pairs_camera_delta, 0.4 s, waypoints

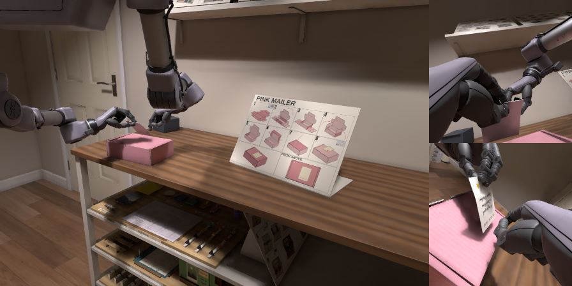R -234 -53 1242, -25 90 36, -91 -34 23, 0, tips 33 77 95, 24 89 126, 5 40 64, -11 38 59, -27 36 55. L -330 -84 1163, 85 28 45, -21 96 -18, 0, tips 15 -40 123, 21 -51 124, 5 -51 124, -12 -42 56, -28 -40 51. Base. Camera 1217, 2 -96 -29

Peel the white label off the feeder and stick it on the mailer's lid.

R: position x=+0 y=-6 z=-2 rotation rx=-0.2 ry=+0.0 rz=-0.2 thumb thumb_x=+1 thumb_y=+1 thumb_z=-1 index index_x=+2 index_y=+22 index_z=-5 middle middle_x=+0 middle_y=+0 middle_z=+0 ring ring_x=+0 ring_y=+0 ring_z=+0 little little_x=+0 little_y=+0 little_z=+0 | L: position x=+2 y=+0 z=+5 rotation rx=+0.0 ry=-0.1 rz=+0.0 thumb thumb_x=+1 thumb_y=-6 thumb_z=-2 index index_x=+0 index_y=+5 index_z=-2 middle middle_x=+0 middle_y=+2 middle_z=-1 ring ring_x=+0 ring_y=+0 ring_z=+0 little little_x=+0 little_y=+1 little_z=+1 | base forward=+0 left=+0 turn_left=+0.0
